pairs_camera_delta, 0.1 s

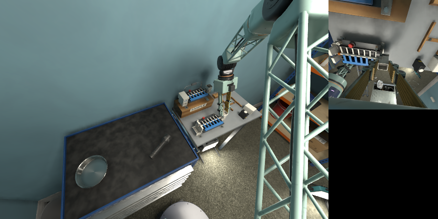R 427 12 888, 18 87 47, 91 -33 26, 39. Camera 819, 0 -62 -78

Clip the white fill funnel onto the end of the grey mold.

position x=+0 y=+4 z=+5 rotation rx=+0.0 ry=+0.0 rz=+0.1 grip=-17
